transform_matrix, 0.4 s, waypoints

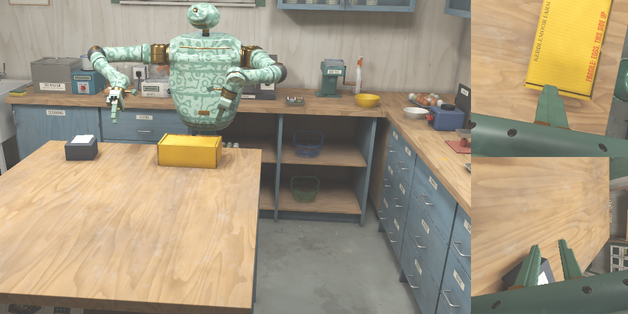R 495 -361 174, 75 6 -66, 66 3 75, 28. L 568 105 194, -1 -37 -93, -100 3 0, 0. Base. Camera 2509 286 764, -94 -5 -35, -6 100 2
right matrix: -0.063 0.657 0.751 0.495 0.998 0.033 0.056 -0.361 0.012 0.753 -0.658 0.174; gripper: 0.028
left matrix: -0.029 -1.000 -0.006 0.568 -0.929 0.029 -0.368 0.105 0.368 -0.005 -0.930 0.194; gripper: 0.000
base: 0.000 0.000 0.000

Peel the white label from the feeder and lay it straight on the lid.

right matrix: -0.104 0.306 0.946 0.419 0.995 0.026 0.101 -0.489 0.006 0.952 -0.307 0.168
left matrix: -0.026 -1.000 -0.003 0.568 -0.930 0.025 -0.367 0.105 0.367 -0.007 -0.930 0.194
